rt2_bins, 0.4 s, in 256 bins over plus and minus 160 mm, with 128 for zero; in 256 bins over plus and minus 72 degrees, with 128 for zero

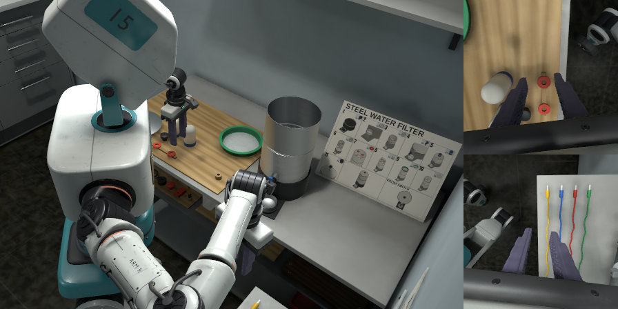R 332 -254 274, 0 0 -100, 54 -84 0, 32. L 238 424 114, 0 0 -100, -65 -76 -1, 48. Base. Camera 170 -800 1119, 17 73 -66, 98 -18 5

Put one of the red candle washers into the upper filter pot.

0 128 128 128 128 128 128 191 107 144 98 128 127 126 160 128 128 128
